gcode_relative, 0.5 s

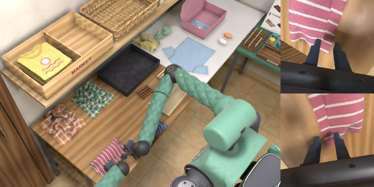R 541 126 839, 53 4 -85, 85 5 53, 28. L 530 291 840, 50 3 -86, -86 -6 -50, 28. Base. Camera -25 700 2474, 39 -46 -80, -73 -68 4

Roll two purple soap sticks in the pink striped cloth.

T1 G91 G1 X31.9 Y-37.7 Z55.8 A-0.5 B9.1 C-0.1 S38.1
T2 G91 G1 X23.0 Y-15.0 Z43.7 A-0.4 B13.8 C-0.1 S66.1
